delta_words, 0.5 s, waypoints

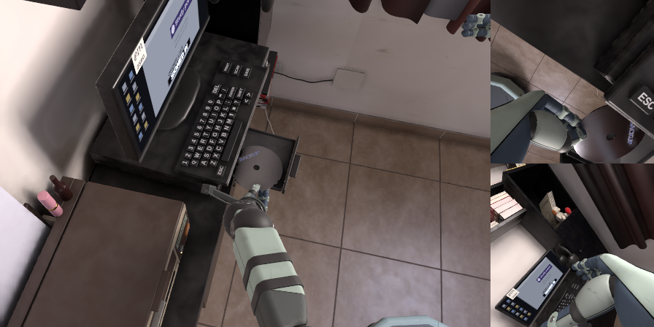R 385 461 477, -98 10 -15, -13 19 97, 81, tips 13 -10 103, 18 89 104, 3 90 105, -11 90 102. L 56 852 402, 29 33 90, 4 -94 33, 0, tips 12 -30 104, 17 -41 105, 2 -44 104, -10 -38 101. Camera 880, 3 88 48, 100 -4 0

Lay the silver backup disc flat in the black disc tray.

R right 0 tipaway 0 L up 1 open 24t501509501i501483499m500488501r500485501
